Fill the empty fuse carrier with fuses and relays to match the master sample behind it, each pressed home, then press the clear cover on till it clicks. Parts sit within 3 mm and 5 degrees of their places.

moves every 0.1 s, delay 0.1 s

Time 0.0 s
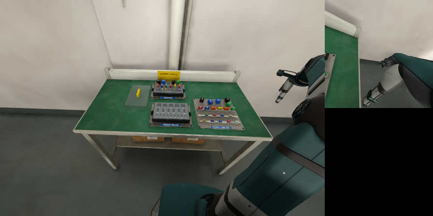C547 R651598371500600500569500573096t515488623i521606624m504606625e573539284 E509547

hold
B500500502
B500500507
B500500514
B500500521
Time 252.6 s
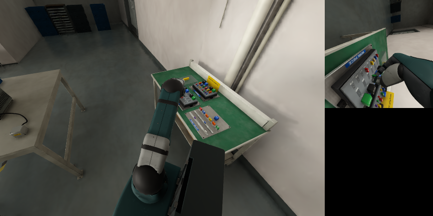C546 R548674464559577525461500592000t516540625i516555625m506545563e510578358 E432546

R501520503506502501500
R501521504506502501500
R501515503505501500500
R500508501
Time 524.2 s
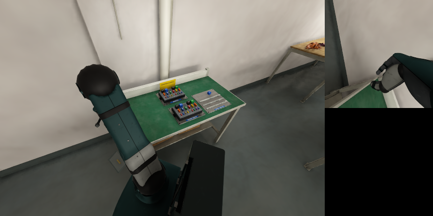C546 R394658387498595532417480553013t515527624i515567626m507544574e457542317 E432546

R477498452490500506500
R477498453490500506500
R479498458491499504500
R482499464492499503500
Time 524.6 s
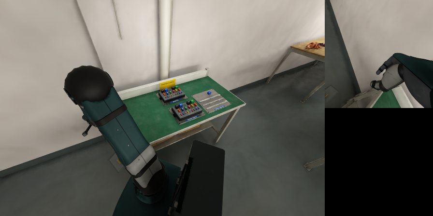C546 R385657366489598518419481556012t515528625i515567626m507544574e456540310 E432546

R486499473494500503500
R491499481496500502500
R495500489
hold
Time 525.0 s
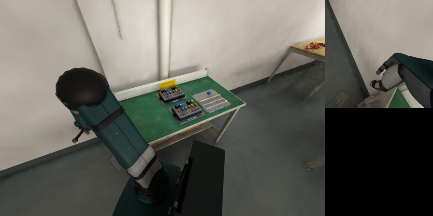C546 R380657356486598510419482557012t515528625i515567626m507544574e455539307 E432546

hold
hold
R500500500500500500500 E501500
E515501
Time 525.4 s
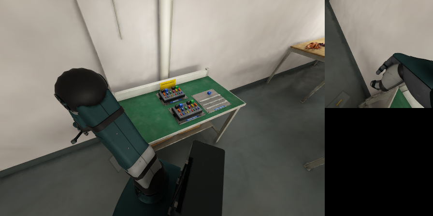C546 R379657355486598510419483557012t515528625i515567626m507544574e455539307 E432546

E541502
E575504
E606506
E630508
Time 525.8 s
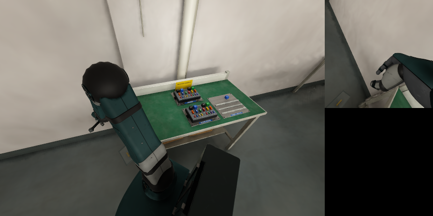C547 R416657383489598514437483576012t515528625i515567626m507544574e477539316 E448547

E643509
E645509
E635508
E614506
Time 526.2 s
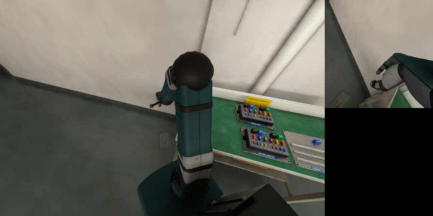C549 R519656404499598517493483598012t515528625i515567626m507544574e529539314 E483549

E583504
E548503
hold
hold
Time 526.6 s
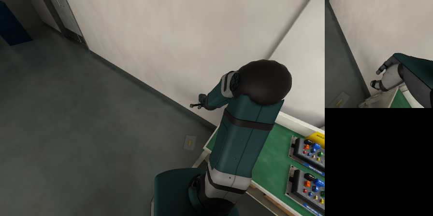C550 R566656391504598517521483596012t515528625i515567626m507544574e551538302 E500550

hold
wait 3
B500500501
B500500506
B500500516
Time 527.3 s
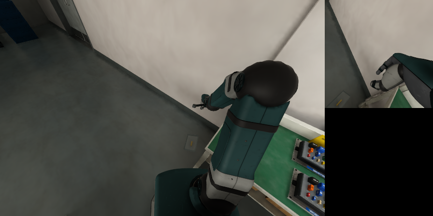C550 R568656391504598517522483596012t515528625i515567626m507544574e551538302 E500550

B500500528
R499500500 B500500539
B500500548
R499500500 B500500557
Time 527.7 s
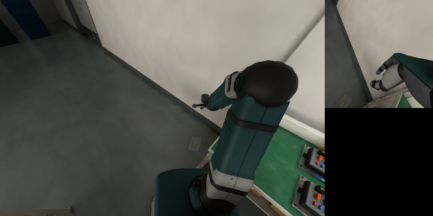C550 R567656391504598517522483596012t515528625i515567626m507544574e550538302 E500550

B500500564
B500500569
B500500573
B500500577
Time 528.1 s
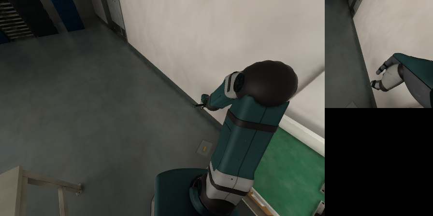C550 R567656391504598517522483596012t515528625i515567626m507544574e550538302 E500550

R499499500 B500500578
B500500577
B500500575
B500500571
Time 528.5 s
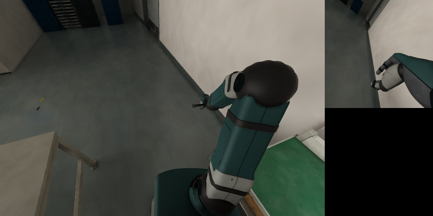C550 R567655391504598517522483596012t515528625i515567626m507544574e550538302 E500550

B500500566
B500500560
R500500500 B500500552
B500500542
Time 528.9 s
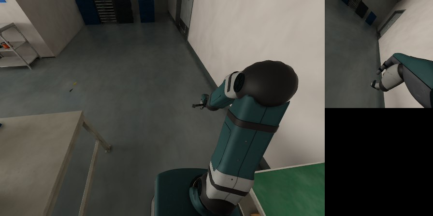C550 R567655391504598517522483596012t515528625i515567626m507544574e550538302 E500550

R501500500 B500500532
B501500522
B501500511
R501501500 B501500503
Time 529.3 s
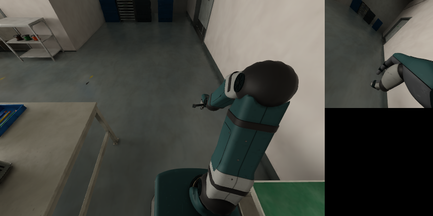C550 R568655391504598517522482596012t515528625i515567626m507544574e551538302 E500550

R501500500 B505500500
B510500499
B516500499
B521500500
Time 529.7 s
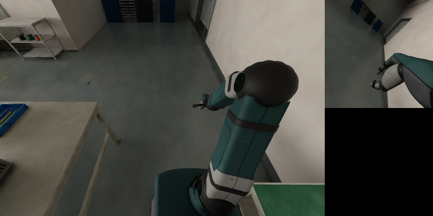C550 R568655391504598517522482596012t515528625i515567626m507544574e551538303 E500550

B526500501
B531500501
B536500501
B540500500
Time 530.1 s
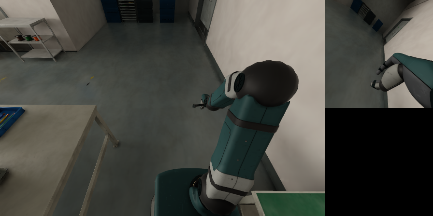C550 R568655391504598517522482596012t515528625i515567626m507544574e551538304 E500550

B545500500
B549500500
B552500501
B556500501
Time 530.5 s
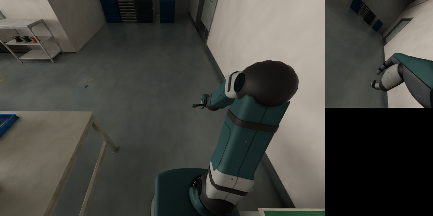C550 R568656391504598517522482596012t515528625i515567626m507544574e551538305 E500550

B559500501
B562500500
B565500500
B567500500
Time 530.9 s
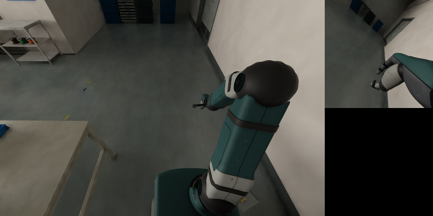C550 R568655391504598517522482596012t515528625i515567626m507544574e551538306 E500550

B569500501
B571500501
B572500501
B573500500
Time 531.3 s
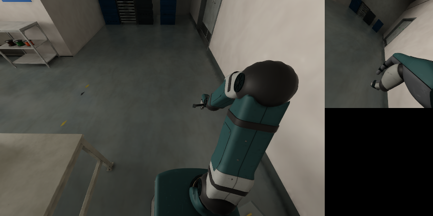C550 R568655391504598517522482596012t515528625i515567626m507544574e551538306 E500550

B573500500
B573500501
B573500501
B573500500
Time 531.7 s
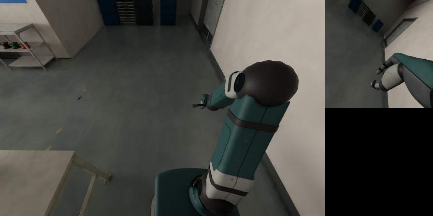C550 R568656391504598517522483596012t515528625i515567626m507544574e551538306 E500550

B571500500
B569500501
B568500501
B566500500
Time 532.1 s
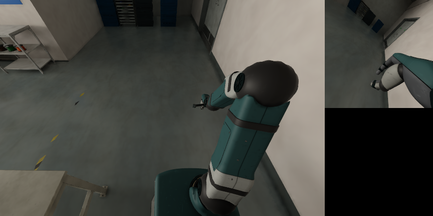C550 R568655391504598517522483596012t515528625i515567626m507544574e551538306 E500550

B563500500
B560500501
B557500501
B554500500
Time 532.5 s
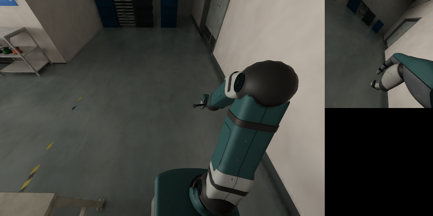C550 R568656391504598517522483596012t515528625i515567626m507544574e551538305 E500550

B550500500
B546500500
B542500500
B537500500
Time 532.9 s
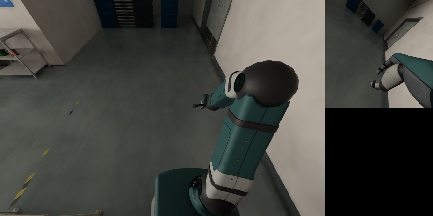C550 R568656391504598517522483596012t515528625i515567626m507544574e551538304 E500550

B533500501
B528500501
B523500500
B517500500
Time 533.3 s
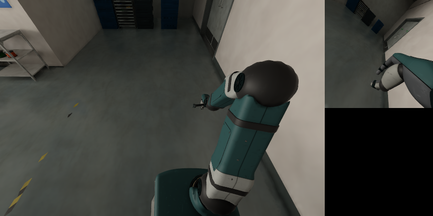C550 R568656391504598517522483596012t515528625i515567626m507544574e551538303 E500550

B512500500
B507500500
hold
B502500497
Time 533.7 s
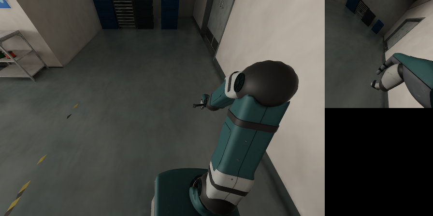C550 R568656391504598517522483596012t515528625i515567626m507544574e551538302 E500550

B503500492
B504500487
B505500483
B507500480
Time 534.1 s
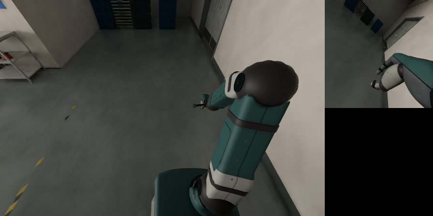C550 R568656391504598517522483596012t515528625i515567626m507544574e552538302 E500550

B509500476
B510500471
B512500467
B513499463
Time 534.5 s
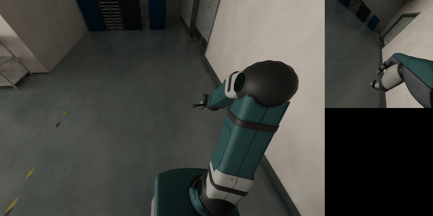C550 R568656391504598517522483596012t515528625i515567626m507544574e552538303 E500550

R501500500 B514499459
B516499456
B518499453
B519499449
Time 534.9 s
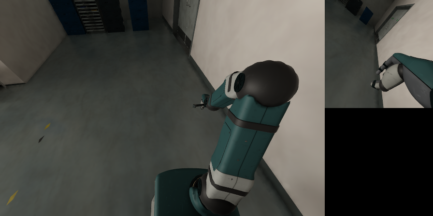C550 R568655391504598517522482596012t515528625i515567626m507544574e552538303 E500550

B520499445
B521499441
B522499438
B523498436
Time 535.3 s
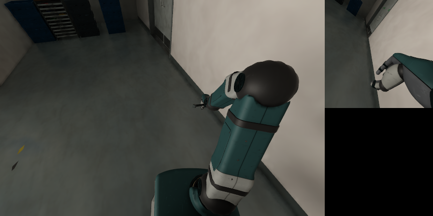C550 R568655391504598517522483596012t515528625i515567626m507544574e553538303 E500550

B524498433
R501500500 B525498431
B526498429
B527498427
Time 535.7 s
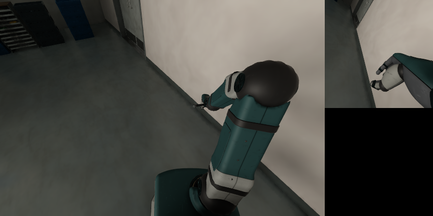C550 R568655391504598517522483596012t515528625i515567626m507544574e553538303 E500550

B527498424
B528498422
B529497420
R501501500 B529497419
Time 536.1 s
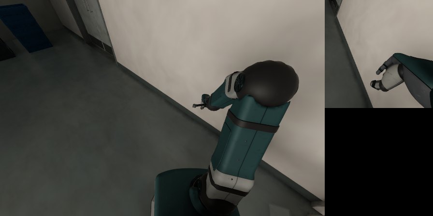C550 R568655391504598517522483596012t515528625i515567626m507544574e553538303 E500550

B529497419
B530497419
B530497417
B530497416
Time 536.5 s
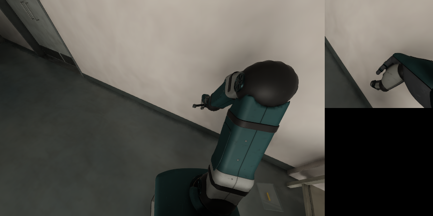C550 R568656391504598517522483596012t515528625i515567626m507544574e553538303 E500550

B531497416
B531497416
B530497416
B530497416
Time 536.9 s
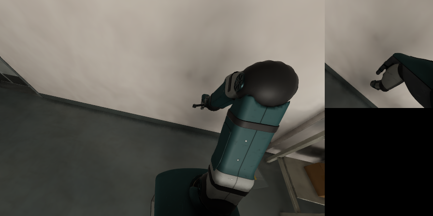C550 R568656391504598517522483596012t515528625i515567626m507544574e553538303 E500550

B530497417
B530497418
B529497419
B529497420
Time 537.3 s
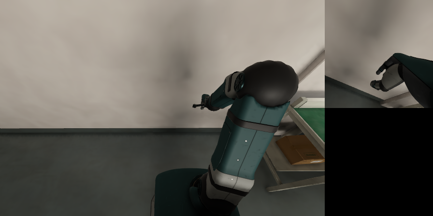C550 R568656391504598517522483596012t515528625i515567626m507544574e553538303 E500550

B528497422
B528497424
B527497427
B526497430
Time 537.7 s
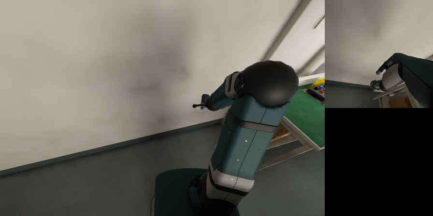C550 R568656391504598517522483596012t515528625i515567626m507544574e553538303 E500550

B525497432
B524497435
B523498439
B523498442
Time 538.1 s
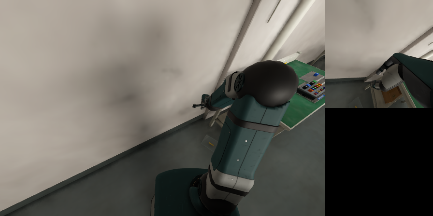C550 R568656391504598517522483596012t515528625i515567626m507544574e553538303 E500550

R500499500 B522498443
B520498447
B519498451
B518498453
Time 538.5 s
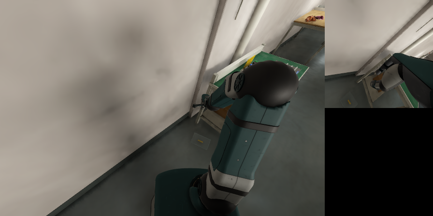C550 R568656391504598517522483596012t515528625i515567626m507544574e552538303 E500550

B516498457
B515498461
R500500499 B514498464
B512499468
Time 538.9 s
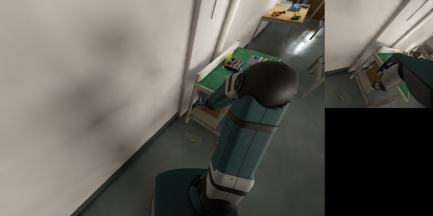C550 R568655391504598517522482596012t515528625i515567626m507544574e552538303 E500550

B511499472
B510499474
B508499478
R500500500 B506499481
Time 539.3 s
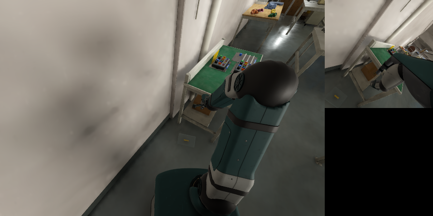C550 R568656391504598517522483596012t515528625i515567626m507544574e552538302 E500550

B505499484
R499500500 B504499488
R499500500 B502499493
hold
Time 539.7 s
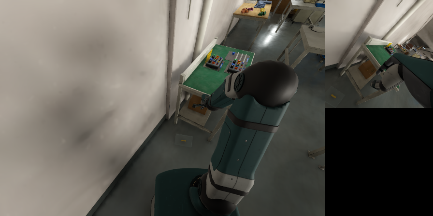C550 R568656391504598517522483596012t515528625i515567626m507544574e551538302 E500550

hold
hold
hold
hold
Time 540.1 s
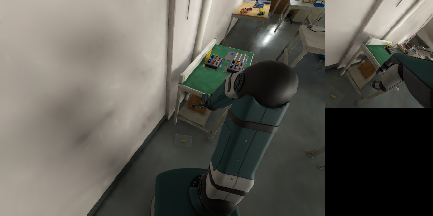C550 R568656391504598517522483596012t515528625i515567626m507544574e551538302 E500550

hold
hold
hold
R500501500 B500500500
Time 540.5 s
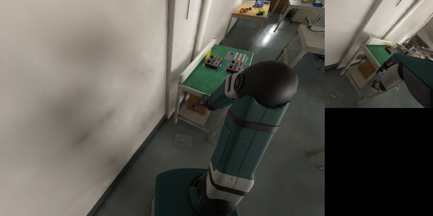C550 R568656391504598517522483596012t515528625i515567626m507544574e551538302 E500550

R500503500e500503500
R500507500e500508499
R500511500e500512499
R500514500e500515500
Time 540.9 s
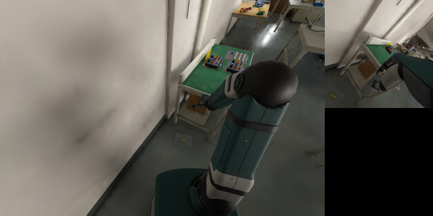C550 R568656391504598517522483596012t515528625i515567626m507544574e551538302 E500550

R500518500e500518500
R500521500e500521501
R500524500e501522502
R500525500e501523504
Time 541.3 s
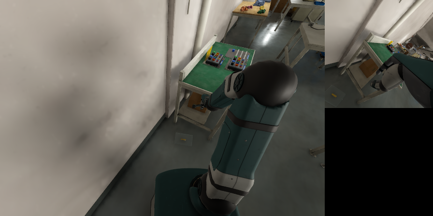C550 R568657391504598517522483596012t515528625i515567626m507544574e551539303 E500550

R500522500e500521502
R500520500e500520500
R500521500e500521500
R500521500e500521500
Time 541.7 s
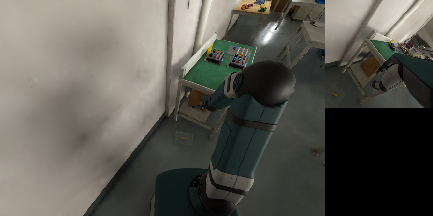C550 R568657391504598517522483596012t515528625i515567626m507544574e551539303 E500550

R500521500e500521500
R500521500e500521500
R500520500e500521499
R500520500e500521499
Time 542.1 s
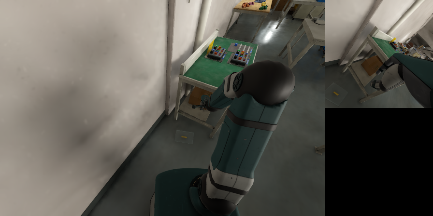C550 R568657391504598517522483596012t515528625i515567626m507544574e551539303 E500550

R500522500e500521501
R500521500e500521501
R500519500e500520499
R500520499e500520500
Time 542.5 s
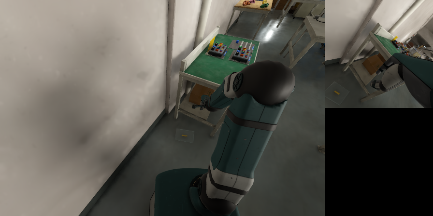C550 R568657391504598517522483596012t515528625i515567626m507544574e551539303 E500550

R500520500e500520501
R500520500e500520500
R500519500e500520499
R500520500e500520500
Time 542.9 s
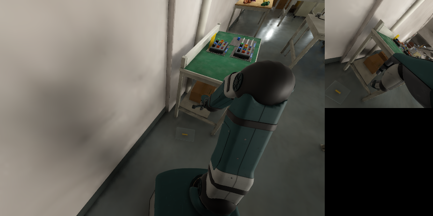C550 R568657391504598517522483596012t515528625i515567626m507544574e551539303 E500550

R500519500e500520500
R500520500e500520500
R500521500e500521500
R500521500e500521500
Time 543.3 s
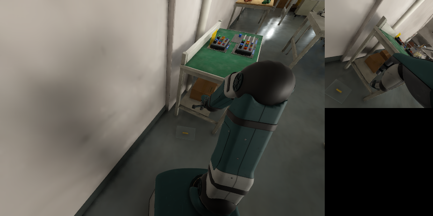C550 R568657391504598517522483596012t515528625i515567626m507544574e551539303 E500550

R500520500e500520499
R500520500e500520500
R500519500e500520499
R500520500e500520500
